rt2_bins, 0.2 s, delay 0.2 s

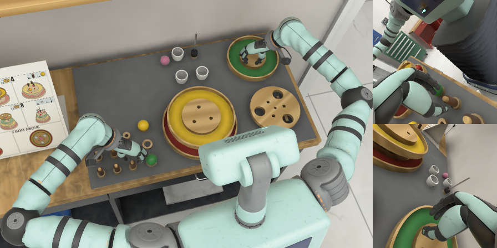R 619 -308 81, 2 -6 -100, 52 85 -4, 24, tips 12 21 105, 17 57 105, 3 58 105. L 416 192 80, 1 -1 -100, 38 92 0, 27, tips 12 -20 105, 20 -60 105, 5 -59 106. Base. Camera -42 256 1226, 40 -20 -89, -36 -93 5

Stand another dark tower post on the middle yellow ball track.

0 136 120 117 131 131 120 179 128 128 128 128 128 128 128 128 128 128 128 128 128 128 128 169 128 128 128 128 128 128 128 128 128 128 128 128
